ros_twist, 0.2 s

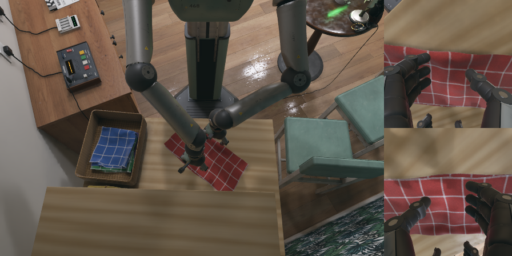R 562 -55 815, 1 -1 -100, -61 -79 0, 56, tips 0 -38 145, 23 36 147, 0 36 146, -23 36 147. L 439 40 814, 0 1 -100, 62 79 0, 57, tips 0 38 145, 23 -36 147, 0 -37 146, -23 -36 146. Base. Camera 871 -33 2008, -38 -3 -93, -2 100 -3

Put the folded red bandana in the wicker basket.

right_twist: {linear: {x: 0.009, y: 0.013, z: -0.070}, angular: {x: -0.04, y: 0.05, z: 0.04}}
right_gripper: {position: 0.056}
right_thumb: {thumb_x: 0.000, thumb_y: 0.000, thumb_z: 0.000}
right_index: {index_x: 0.000, index_y: 0.000, index_z: 0.000}
right_middle: {middle_x: 0.000, middle_y: 0.000, middle_z: 0.000}
right_ring: {ring_x: 0.000, ring_y: 0.000, ring_z: 0.000}
left_twist: {linear: {x: 0.009, y: 0.004, z: -0.072}, angular: {x: -0.04, y: 0.02, z: 0.04}}
left_gripper: {position: 0.056}
left_thumb: {thumb_x: 0.000, thumb_y: 0.000, thumb_z: 0.000}
left_index: {index_x: 0.000, index_y: 0.000, index_z: 0.000}
left_middle: {middle_x: 0.000, middle_y: 0.000, middle_z: 0.000}
left_ring: {ring_x: 0.000, ring_y: 0.000, ring_z: 0.000}
cmd_vel: {linear: {x: 0.000, y: 0.000}, angular: {z: 0.00}}
